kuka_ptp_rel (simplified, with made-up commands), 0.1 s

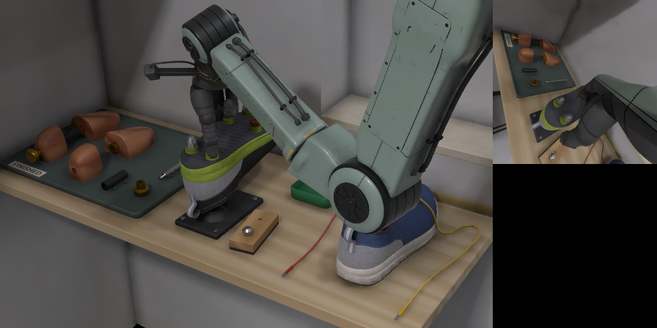R joints 13 11 110 -25 -93 34, 575 -191 993, -3 -1 -100, 56 -83 0, 51, tips 20 10 149, 20 107 150, 8 53 90, -13 48 80. Torso joints 754. Camera -183 850 1647, 48 -73 -49, -85 -53 -4

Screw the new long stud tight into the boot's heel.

PTP_REL {A1 1.02, A2 -0.56, A3 0.80, A4 2.74, A5 1.47, A6 -4.82}
GRIP(37.2)
SET_thumb({thumb_x 0.0, thumb_y 2.5, thumb_z 0.0})
SET_index({index_x 0.0, index_y -3.9, index_z 0.0})
